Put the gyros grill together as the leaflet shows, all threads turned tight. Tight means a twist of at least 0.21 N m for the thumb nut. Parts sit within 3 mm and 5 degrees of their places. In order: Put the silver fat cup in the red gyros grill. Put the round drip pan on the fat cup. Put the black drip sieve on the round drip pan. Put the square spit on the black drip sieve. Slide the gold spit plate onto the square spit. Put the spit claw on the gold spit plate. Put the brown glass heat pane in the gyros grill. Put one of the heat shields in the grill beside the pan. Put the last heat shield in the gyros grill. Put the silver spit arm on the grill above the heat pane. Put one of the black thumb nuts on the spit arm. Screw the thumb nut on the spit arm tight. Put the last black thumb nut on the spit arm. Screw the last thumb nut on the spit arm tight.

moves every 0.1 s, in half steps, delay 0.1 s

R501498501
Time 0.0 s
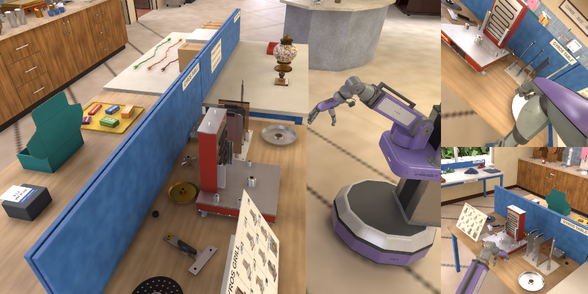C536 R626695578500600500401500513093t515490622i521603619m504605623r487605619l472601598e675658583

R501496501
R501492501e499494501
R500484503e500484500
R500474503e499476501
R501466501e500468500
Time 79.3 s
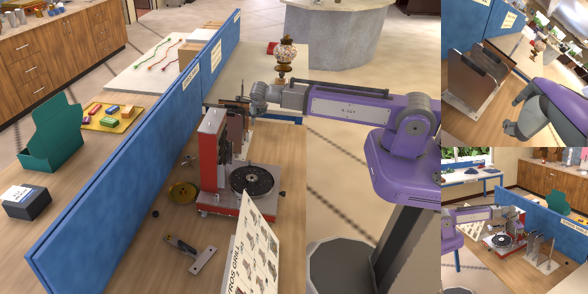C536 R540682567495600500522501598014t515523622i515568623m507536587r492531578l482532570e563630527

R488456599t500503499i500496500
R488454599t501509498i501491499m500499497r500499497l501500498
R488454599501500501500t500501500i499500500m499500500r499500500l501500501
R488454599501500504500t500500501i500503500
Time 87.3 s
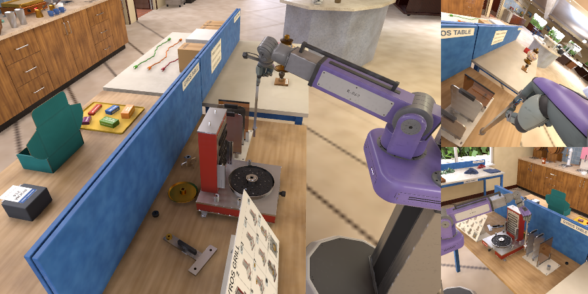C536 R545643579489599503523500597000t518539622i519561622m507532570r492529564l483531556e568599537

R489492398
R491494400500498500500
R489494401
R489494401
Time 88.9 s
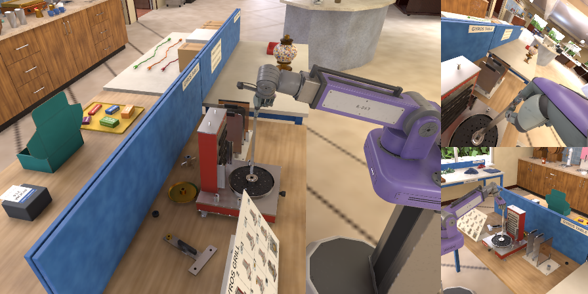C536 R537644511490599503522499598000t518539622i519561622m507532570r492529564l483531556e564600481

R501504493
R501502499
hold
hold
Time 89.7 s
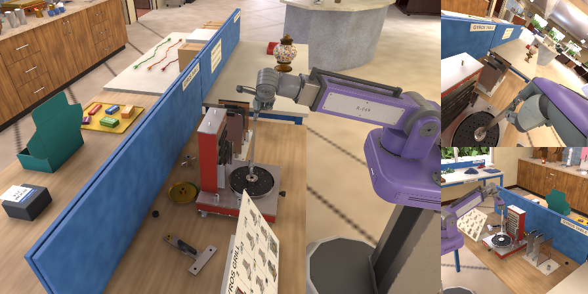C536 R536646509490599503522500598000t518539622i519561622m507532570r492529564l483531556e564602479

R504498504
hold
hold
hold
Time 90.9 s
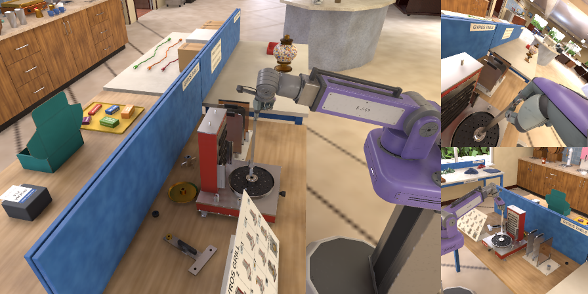C536 R536646509490599503522500598000t518539622i519561622m507532570r492529564l483531556e564602479

R504500501
R504500501
hold
R504500501500502500500
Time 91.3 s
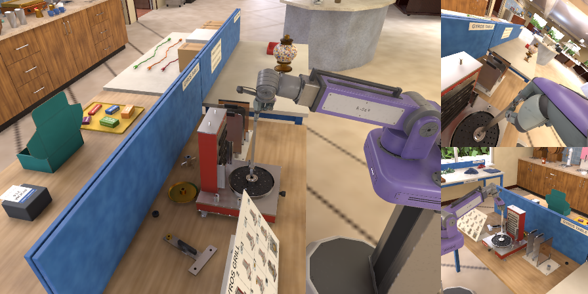C536 R537646509490599503522500597000t518539622i519561622m507532570r492529564l483531556e564602479

hold
R504498501
hold
hold
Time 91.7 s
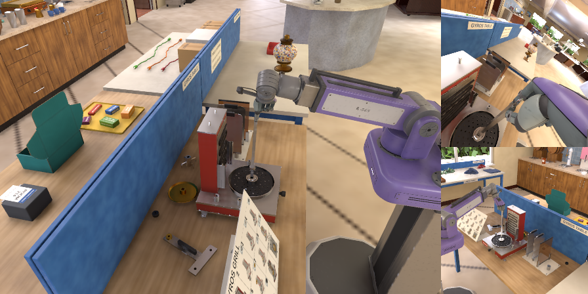C536 R537647509490599503523500597000t518539622i519561622m507532570r492529564l483531556e564603479

hold
hold
hold
hold
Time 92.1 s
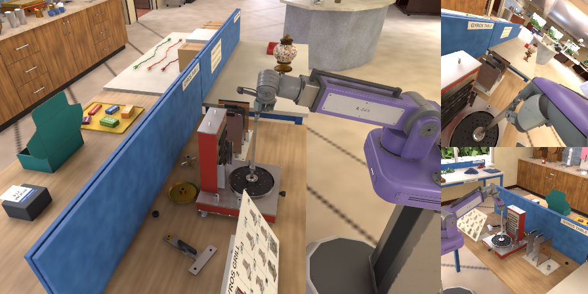C536 R537647509490599503523500597000t518539622i519561622m507532570r492529564l483531556e564603479

hold
hold
R503498503
R504498504
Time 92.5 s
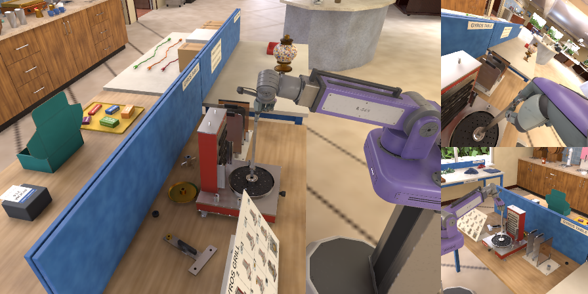C536 R537647509490599503523500597000t518539622i519561622m507532570r492529564l483531556e564603479

hold
R506496506
Rt505521491i501479493l500500501
R506496506
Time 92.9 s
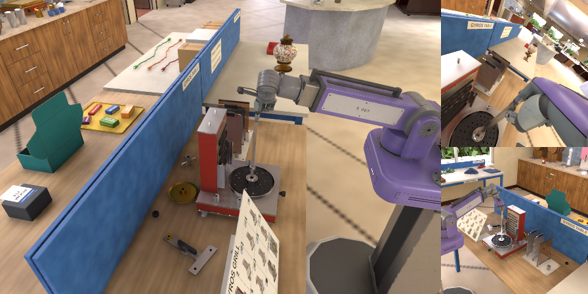C536 R538647509490599503523500597000t518539622i519561622m507532570r492529564l483531556e565603480

hold
hold
R504496501
hold
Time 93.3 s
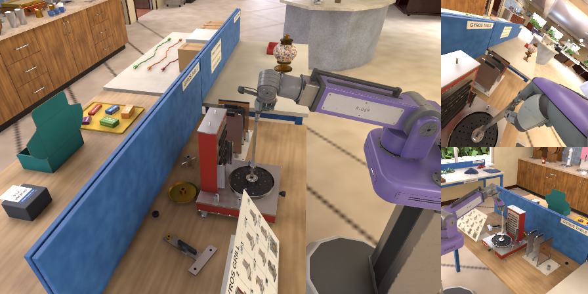C536 R538647510490599503523500597000t520539623i520560622m507532570r492529564l483531556e565603480

R503496503
hold
hold
hold
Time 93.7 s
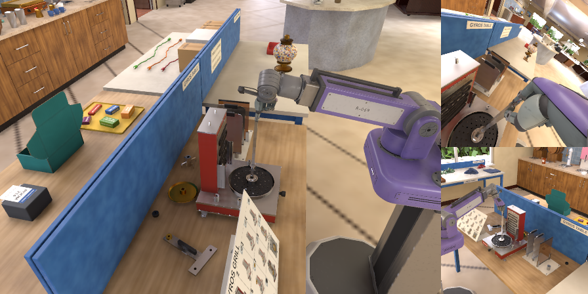C536 R538647510490599503523500597000t520539623i520560622m507532570r492529564l483531556e565603480

hold
Rt503522489
hold
hold
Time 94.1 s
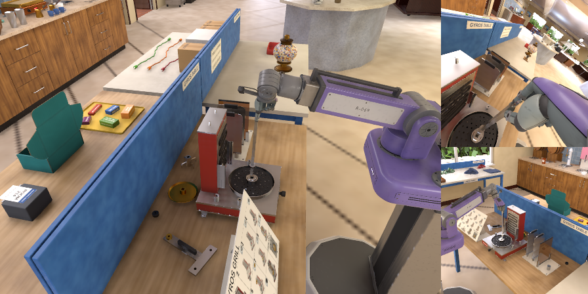C536 R538647510490599503523500597000t520539623i520560622m507532570r492529564l483531556e565603480

hold
R503496500
R503496497
hold
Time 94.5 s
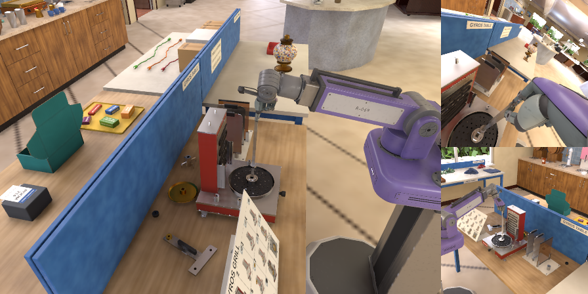C536 R538647510490599503523500597000t520539622i520560622m507532570r492529564l483531556e565603480

R501496496500498500500
R501496496
R500496494
R501496496
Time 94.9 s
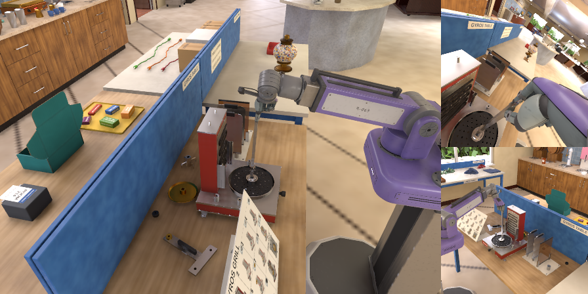C536 R538647509490599503522499597000t520539622i520560622m507532570r492529564l483531556e565603479

R501496496500498500500
hold
R501496499
hold
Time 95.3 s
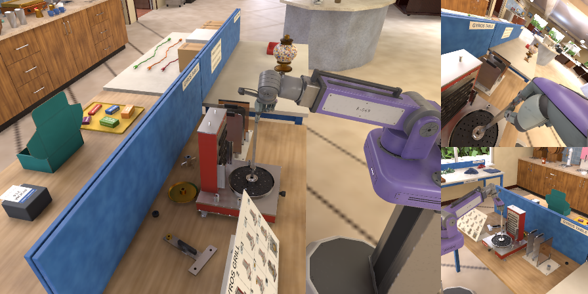C536 R538647508490600503522499598000t520539622i520560622m507532570r492529564l483531556e565603478

hold
hold
hold
hold
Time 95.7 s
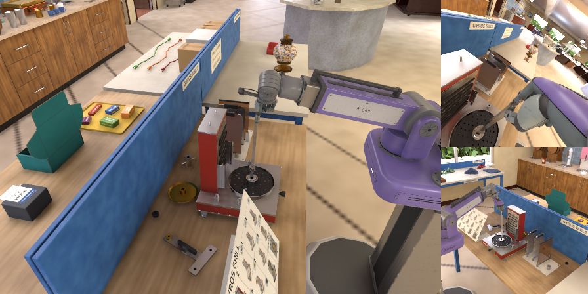C536 R538647508490600503522499598000t520539622i520560622m507532570r492529564l483531556e565603478

hold
R501500501500498503500
R501502501
R501504501
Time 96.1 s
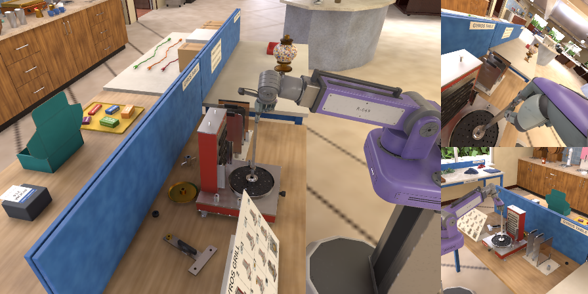C536 R538647508490599503521500598000t520539622i520560622m507532570r492529564l483531556e565603478

R501504501
R501506501500498500500
R501506501
R501506501
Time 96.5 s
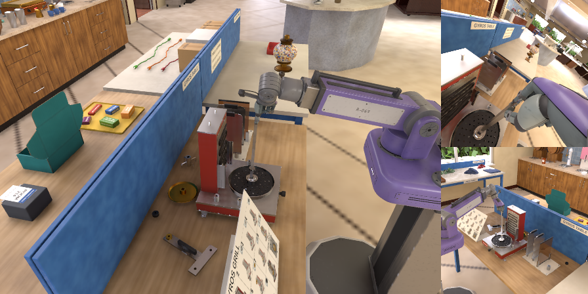C536 R538649508489599503520500598000t520539622i520560622m507532570r492529564l483531556e566605478

R501506501
hold
hold
hold
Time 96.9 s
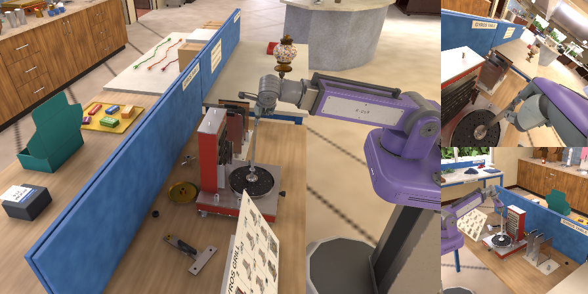C536 R538651508489599503520500598000t520539622i520560622m507532570r492529564l483531556e566606478

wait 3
R504492501
R504486501
R501484501
R501482501
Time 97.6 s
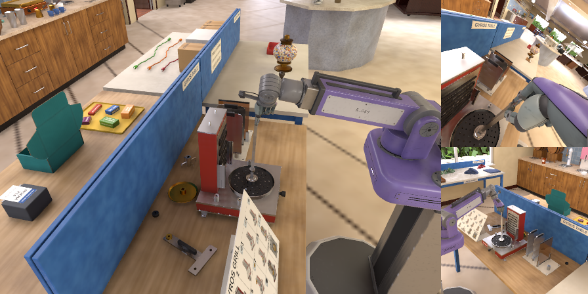C536 R538650508490599502520500598000t520539622i520560622m507532570r492529564l483531556e566605478

R501482501
R501484501
R501490501
hold
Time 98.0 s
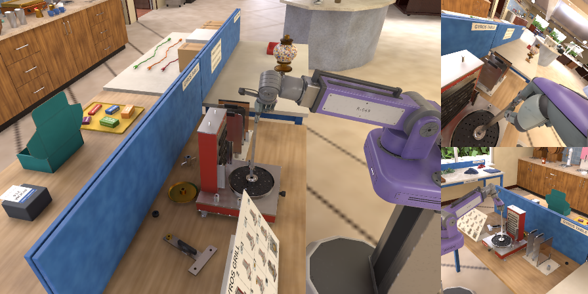C536 R538647508489599502520500598000t520539622i520560622m507532570r492529564l483531556e566603478

hold
hold
hold
hold
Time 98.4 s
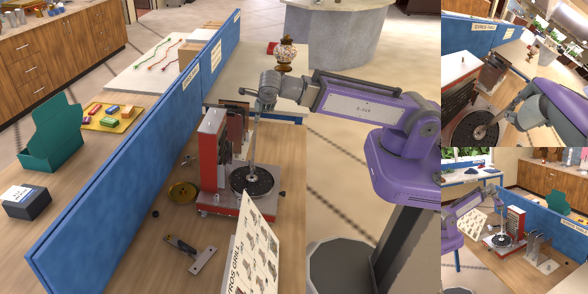C536 R538647508489599503520500598000t520539622i520560622m507532570r492529564l483531556e566603478

R503498503
R503502503
R504504501
R504506501
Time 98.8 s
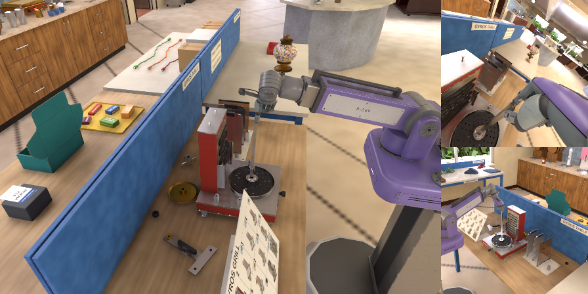C536 R538648508490599503520500598000t520539622i520560622m507532570r492529564l483531556e566603478

R504506501
R503506503
R503506503
R503506503
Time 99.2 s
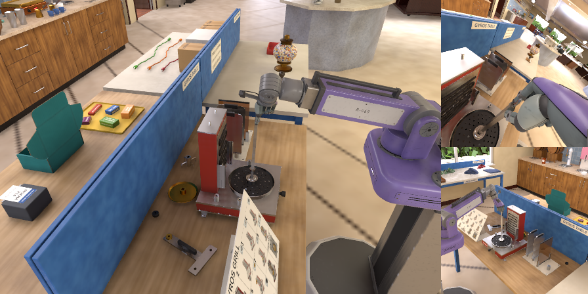C536 R538650508490599503520500598000t520539622i520560622m507532570r492529564l483531556e566605478

hold
hold
hold
R500508503
R500520503
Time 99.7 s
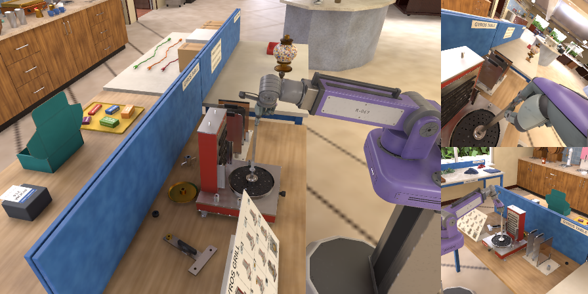C536 R538651508489599502520500598000t520539622i520560622m507532570r492529564l483531556e566606479

R500526506499500499500
R500522506
R501518504
R501514501
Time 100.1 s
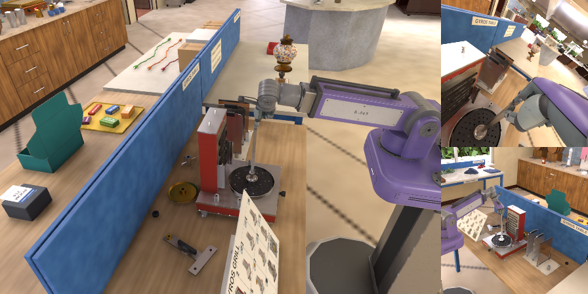C536 R538656509490600502520500598000t520539622i520560622m507532570r492529564l483531556e566610479

R503508500
hold
R501502501
hold
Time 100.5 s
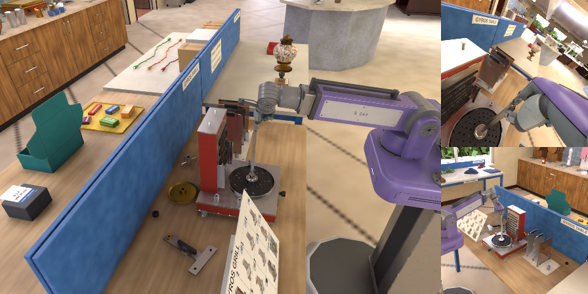C536 R538657509490599502520500598000t520539622i520560622m507532570r492529564l483531556e566611479

hold
R501506501t501511496i499489497r500500499
R501508501t500500501i500499500r500500499l500500499
Rt500499500i500501500r500500499l499500500
Rr499500500l500500501
Rt500500499i500501500r500500501l500500501
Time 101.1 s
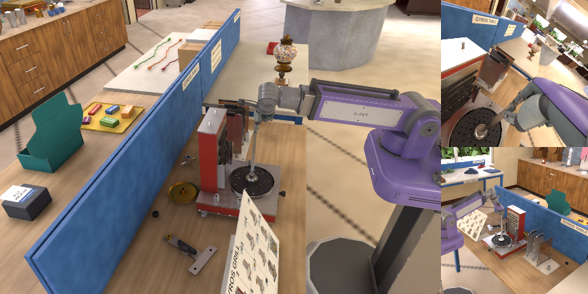C536 R538658509490599502520500598000t520536623i520560622m507532570r492529564l482531556e566612479

Ri500501500
Rt500495500i500505501m500500501l501500501
Rt498490499i499509501m500501508r500500503l501500505
Rt497491499i497507500m499501511r500502509l500500509
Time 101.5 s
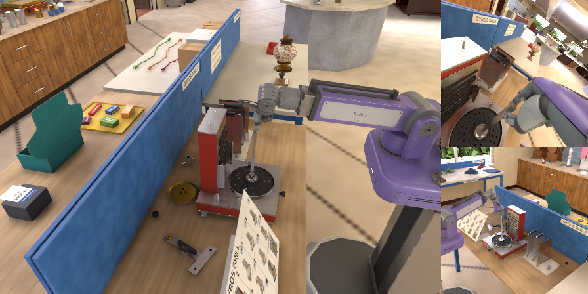C536 R538659509490599502520500598000t520534623i520564623m507532570r492529565l482531557e566612479

Rt497494499i497503500m499503512l500501510
Rt497498500i497499500m499503509r500501506l500501506
Ri498499500m500503506r499500504
Rr499501503l500501502
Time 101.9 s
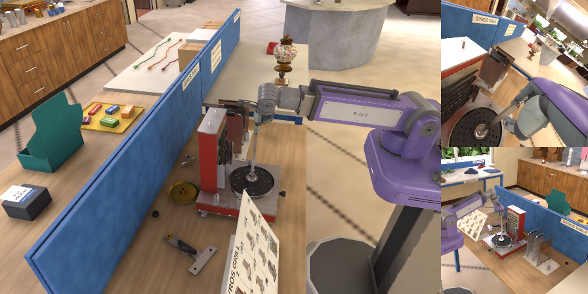C536 R538659509490599502520500598010t516527622i516569623m506535584r492530574l482531566e566612479

R501488501m500501502r500501503l500501502
R501462501r500501502l500501502
R501438501m500500501l500500503
R501430501l500500503
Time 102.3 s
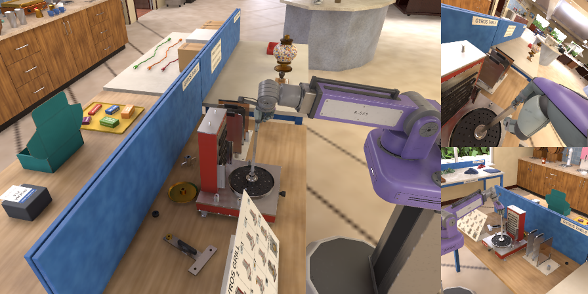C536 R538654509490599502520500598011t515526622i515568623m506536586r491531577l482532568e566610479

R501434501l500500501
R501442501l500500501
R501456501
R501476501
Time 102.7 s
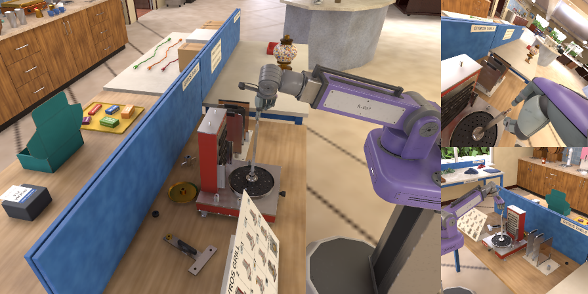C536 R538642509490599502520500598011t515526622i515568623m506536587r491531578l482532570e565599479

hold
hold
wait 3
Rt499497501i500504500m500501503
Rt499487502i502516500m499511518
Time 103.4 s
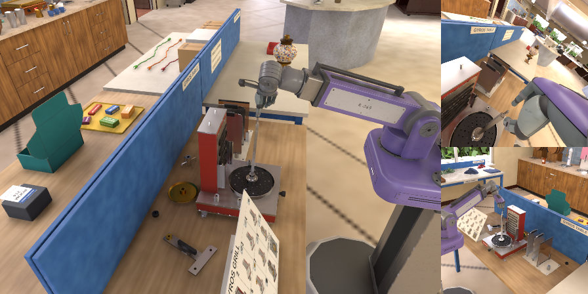C536 R538640509490599502520500598011t515526622i515568623m506536587r491531578l482532570e565597479

Rt499474502i503526498m498532532
Rt501471500i507528497m500552532
Rt501475498i505522496m502556519
Ri504512497m501538506
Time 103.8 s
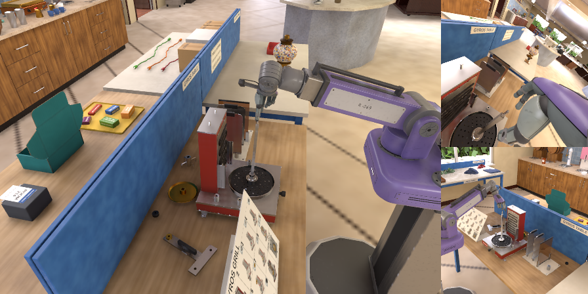C536 R538640509490599502520500598069t515500624i520595621m505574621r491531578l482532570e565597479

Ri503505498m501521499
Rm500508499
R501498501t500501500i501499501m500500499
R501488504t500504500i500495502m500494500
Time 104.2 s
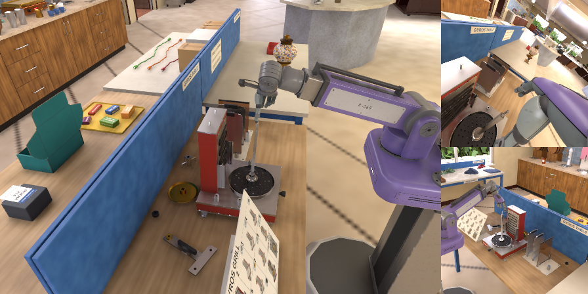C536 R538640509490599502520500598093t515490622i524603619m507604623r491531578l482532570e565597479

R500476506500502500500t500508500i500492502m500490500
R500470506t500510500i500490503m500489501
R499474504501502501500t500511500i500490502m500489500
R501484504t500511500m500489500
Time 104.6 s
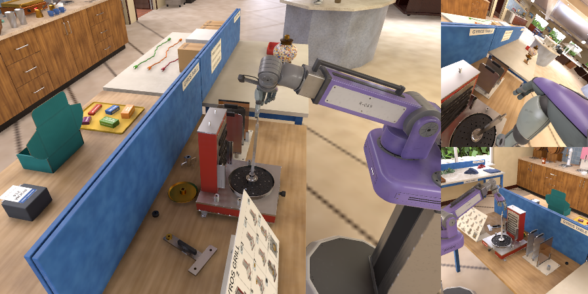C536 R537636509490599502521500598079t515499622i524594622m506593623r491531578l482532570e564594480

Rt500511500i500492501m500489500
R501498501t499509500i500491501m500489500
Rt499507500i500489500m500495500
Rt500506500i500490500m500495500
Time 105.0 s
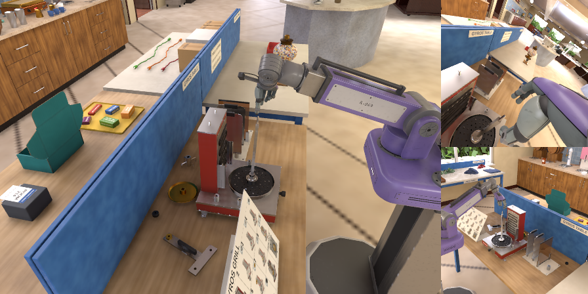C536 R537634509490599503521499598055t515511622i524584623m506580623r491531578l482532570e564593480

Rt500506500m500496500
Rt500506500i500499500
Rt500500499i500499500
Rt500501500 B502503500
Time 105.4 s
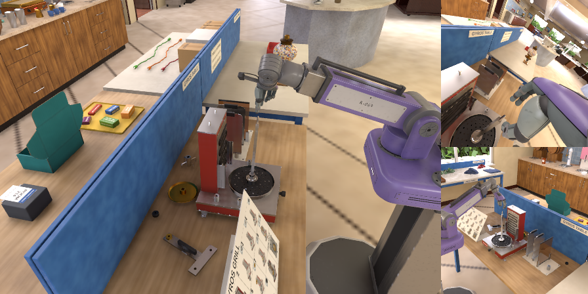C536 R537634509490599503521499598043t515518622i524576623m506576623r491531578l482532570e564593480

B508510500
Rt500502500 B516520500
Rt500501500m500501500 B523529500
Rt500501500 B529537499
